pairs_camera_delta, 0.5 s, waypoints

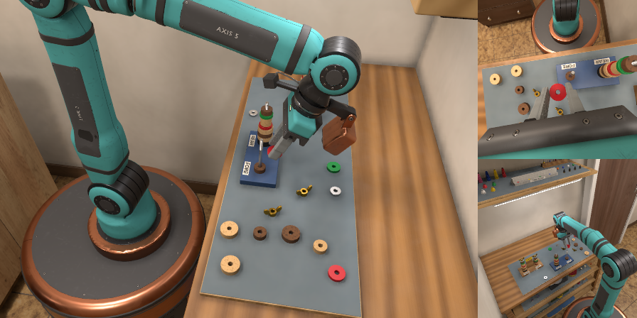R 78 -25 840, -42 62 66, 8 -70 71, 31. Camera 712, 0 -71 -71

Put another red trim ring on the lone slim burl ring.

position x=-27 y=-36 z=+17 rotation rx=+0.2 ry=-2.2 rz=-1.6 grip=-10
